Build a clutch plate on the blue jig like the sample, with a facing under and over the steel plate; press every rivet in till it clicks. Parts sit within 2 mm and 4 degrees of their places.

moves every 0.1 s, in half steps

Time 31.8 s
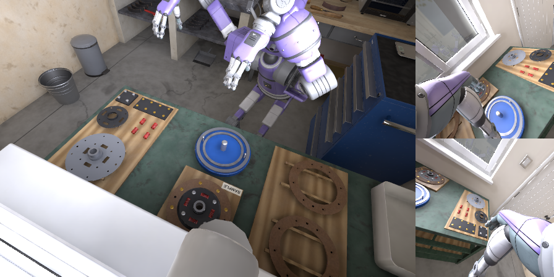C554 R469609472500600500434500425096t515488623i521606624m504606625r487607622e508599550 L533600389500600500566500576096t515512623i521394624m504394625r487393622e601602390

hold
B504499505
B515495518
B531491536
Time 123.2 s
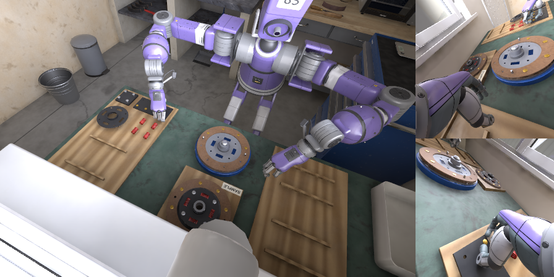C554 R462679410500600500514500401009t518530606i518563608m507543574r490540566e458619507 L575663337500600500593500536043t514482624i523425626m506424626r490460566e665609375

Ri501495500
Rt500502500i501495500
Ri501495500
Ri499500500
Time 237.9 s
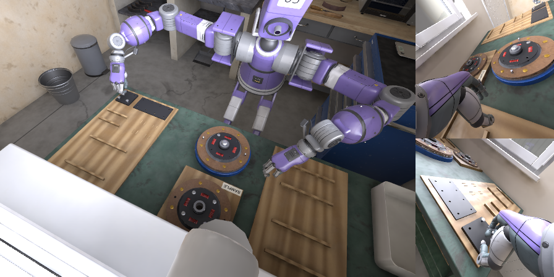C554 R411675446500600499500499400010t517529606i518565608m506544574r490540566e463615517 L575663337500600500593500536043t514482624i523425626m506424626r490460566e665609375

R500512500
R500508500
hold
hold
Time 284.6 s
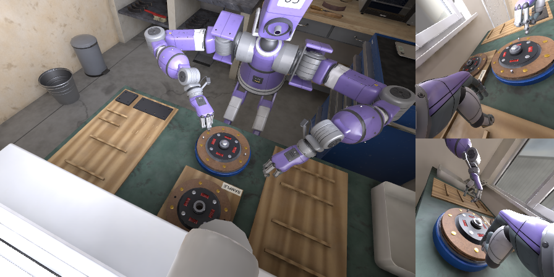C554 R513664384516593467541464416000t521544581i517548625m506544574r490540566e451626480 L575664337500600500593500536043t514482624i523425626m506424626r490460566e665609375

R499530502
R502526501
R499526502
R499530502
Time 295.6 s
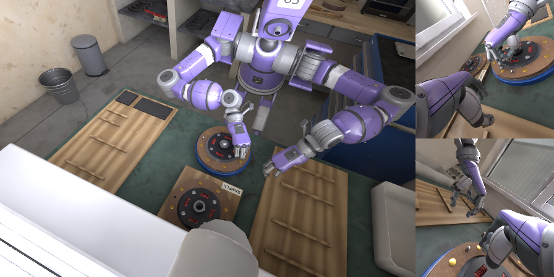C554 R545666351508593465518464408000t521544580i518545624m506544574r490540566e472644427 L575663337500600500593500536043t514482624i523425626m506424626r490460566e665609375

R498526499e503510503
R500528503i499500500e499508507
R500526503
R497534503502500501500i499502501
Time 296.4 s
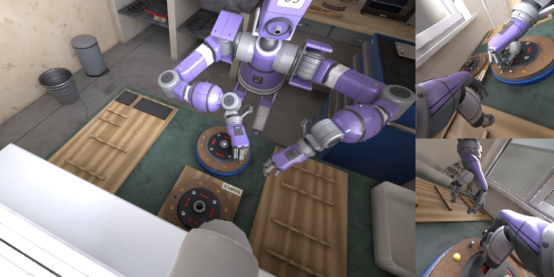C554 R545669351508592462517461409000t521544580i517548624m506544574r490540566e472646429 L575663338500600500593500536043t514482624i523425626m506424626r490460566e665609375

R498510496
R495484496
R483472498i500501500
R468468509
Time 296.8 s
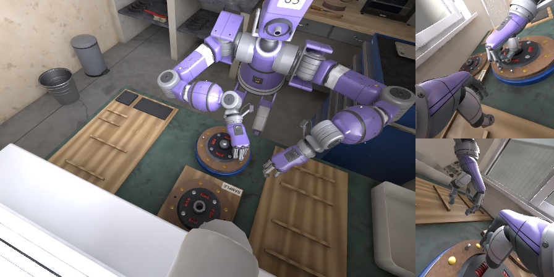C554 R544666351507593465517464408000t521544580i517549625m506544574r490540566e471644428 L575664337500600500593500536043t514482624i523425626m506424626r490460566e665609375

R456480517500502500500i500499500
R456494517i500502501e467484538
R465510512500502500500i500501500
R481516507
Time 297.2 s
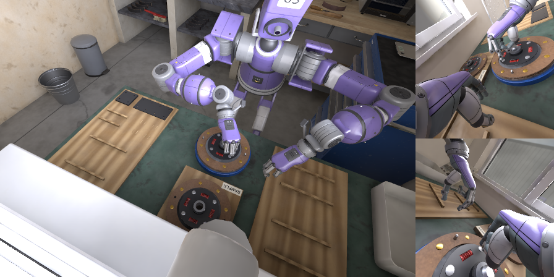C554 R535664354506593464516464408000t521544580i517547624m506544574r490540566e466641435 L575663337500600500593500536043t514482624i523425626m506424626r490460566e665609375

R492524503
R497526503
R499532504i500501500
R499538502
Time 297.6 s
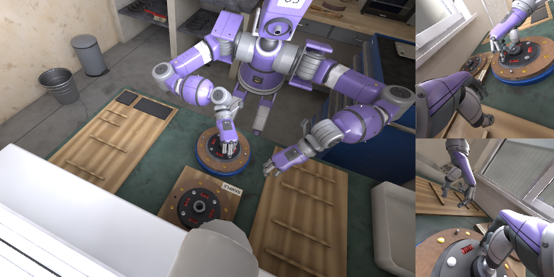C554 R535666355507592462516462409000t521544580i518547624m506544574r490540566e465643437 L575663338500600500593500536043t514482624i523425626m506424626r490460566e665609375

R499540502i500501500
hold
hold
Ri499501500
R498532499
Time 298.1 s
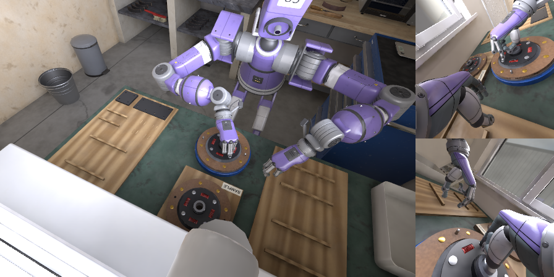C554 R535666355507592462516461409000t521544580i517547624m506544574r490540566e465643437 L575663338500600500593500536043t514482624i523425626m506424626r490460566e665609375

R498510496
R498486493i500501500
R492482482504506501500
R487486473502510501500i500502501
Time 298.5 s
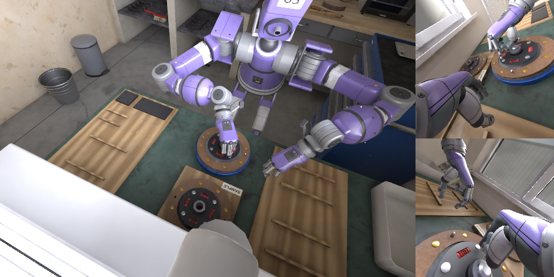C554 R533664353506593465513464408000t521544580i518546624m506544574r490540566e465642435 L575663337500600500593500536043t514482624i523425626m506424626r490460566e665609375

R478496462500514500500i500501500e507490483
R476502455500516500500i500502501
R481512464500518500500
R489520479500518500500
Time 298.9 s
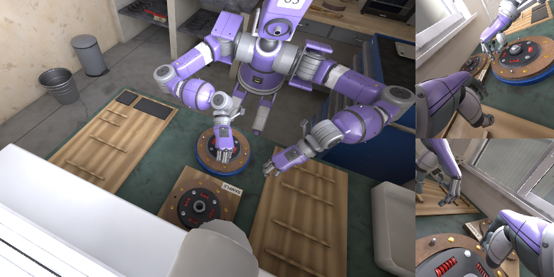C554 R529665345501593464503464407000t521544580i518548625m506544574r490540566e468641431 L575663337500600500593500536043t514482624i523425626m506424626r490460566e665609375

R497520492499512502500
R500518497
R502522501
R500526503
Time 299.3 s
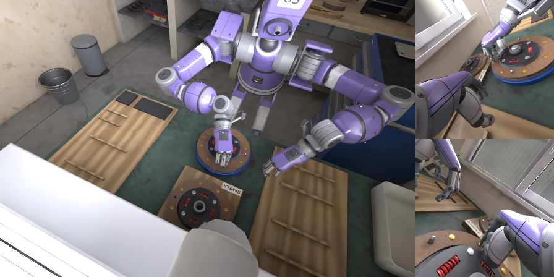C554 R529669344500593463500463407000t521544580i518549625m506544574r490540566e469644431 L575663337500600500593500536043t514482624i523425626m506424626r490460566e665609375

R500530506
R499538504
R500538503i500498499
R499538502i500497499
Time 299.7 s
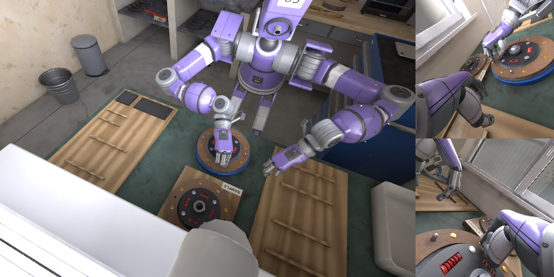C554 R529669345500592461500461408000t521544580i517551625m506544574r490540566e469645432 L575663338500600500593500536043t514482624i523425626m506424626r490460566e665609375

Ri500497499
Ri500496499
R497530500
R498506499i500496499
R494482498i501495498e497478492
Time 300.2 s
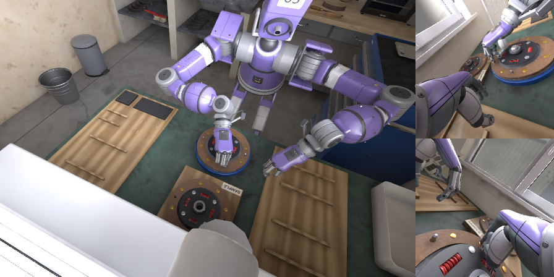C554 R529669345500593463500463407000t521544580i517550625m506544574r490540566e469645431 L575664337500600500593500536043t514482624i523425626m506424626r490460566e665609375

R482478503i501494498
R466484515i500498499
R448496526i500501501
R435500528i500502501
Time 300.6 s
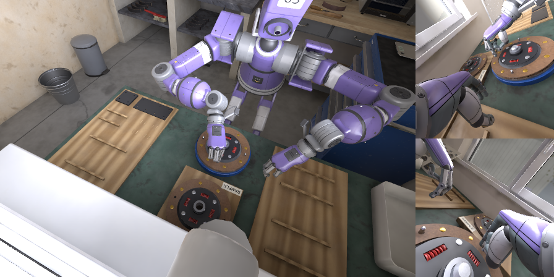C554 R521666348499593464500464407000t521544580i517547624m506544574r490540566e465642436 L575663337500600500593500536043t514482624i523425626m506424626r490460566e665609375

R444502525i500502501
R457504518
R475508510
R488514505e492496515
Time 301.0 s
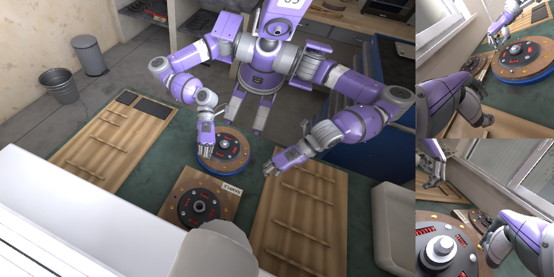C554 R513667352500593464500464407000t521544580i518548625m506544574r490540566e460641445 L575663337500600500593500536043t514482624i523425626m506424626r490460566e665609375

R496524505
R497528503
R499534504
R500542503
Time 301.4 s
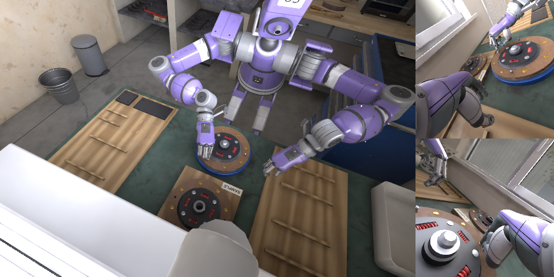C554 R513669352500592462500462408000t521544580i517550625m506544574r490540566e460641447 L575663338500600500593500536043t514482624i523425626m506424626r490460566e665608375

R499542502i500498499
Ri500497499
hold
hold
R498508499i500496499
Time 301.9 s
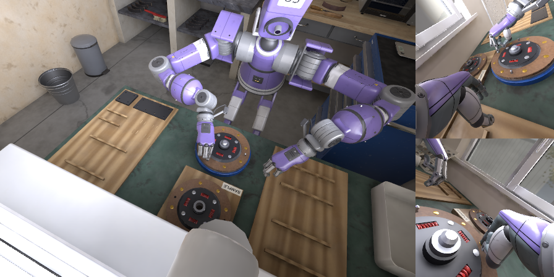C554 R513669352500592461500461408000t521544580i517550625m506544574r490540566e460642447 L575663338500600500593500536043t514482624i523425626m506424626r490460566e665609375

R498482499508500499500
R504468511506494500500i501494498
R509466532500486500500i500497499
R513480546500478500500i500501500e480476538
